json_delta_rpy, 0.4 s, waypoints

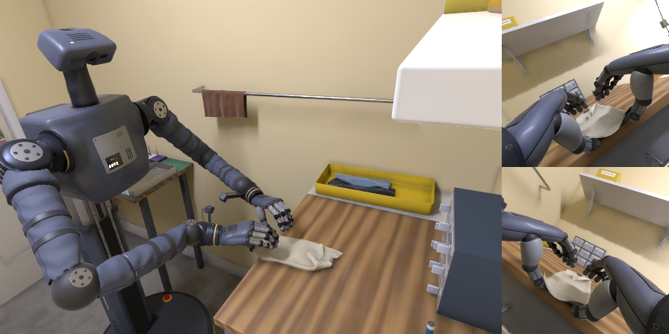R 576 41 175, 64 32 -70, 71 11 70, 63, tips 15 8 124, 21 86 125, 4 86 125, -13 85 121, -27 87 110. L 586 108 175, 56 -45 -70, -67 26 -70, 61, tips 15 -8 125, 21 -85 125, 4 -85 125, -12 -86 122, -26 -84 111. Base. Camera 860 -591 768, -40 81 -44, 91 40 -8

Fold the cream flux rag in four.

{"right": {"position": {"x": -3.7, "y": -0.4, "z": -3.3}, "rotation": {"roll": -0.1, "pitch": 0.5, "yaw": 0.0}, "grip": 0.45, "thumb": {"thumb_x": 0.3, "thumb_y": 10.0, "thumb_z": -0.5}, "index": {"index_x": 0.0, "index_y": -6.9, "index_z": 0.0}, "middle": {"middle_x": 0.0, "middle_y": -3.9, "middle_z": 0.0}, "ring": {"ring_x": 0.0, "ring_y": -6.0, "ring_z": 0.0}, "little": {"little_x": 0.0, "little_y": -6.7, "little_z": 0.0}}, "left": {"position": {"x": -3.8, "y": 1.3, "z": -3.4}, "grip": 0.45, "thumb": {"thumb_x": 0.5, "thumb_y": -10.3, "thumb_z": -0.5}, "index": {"index_x": 0.0, "index_y": 6.5, "index_z": 0.0}, "middle": {"middle_x": 0.0, "middle_y": 4.3, "middle_z": 0.0}, "ring": {"ring_x": 0.0, "ring_y": 7.7, "ring_z": 0.0}, "little": {"little_x": -1.1, "little_y": 3.6, "little_z": -1.8}}, "base": {"forward": 0.1, "left": 0.0, "turn_left": 0.0}}
